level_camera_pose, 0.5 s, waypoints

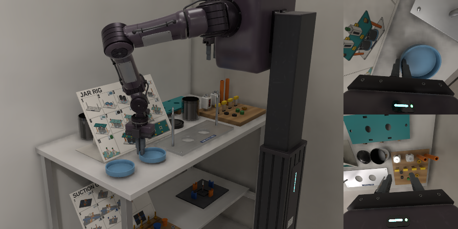R 209 363 1943, 0 100 0, 65 0 76, 50. L -126 650 1401, 0 100 1, 94 0 -34, 6. Base. Camera 653, 0 33 94, 100 0 0
R552591736500600500565500576050 L468662600500600501594500466006 B500500500

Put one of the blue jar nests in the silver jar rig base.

L467635626500600501596501473000
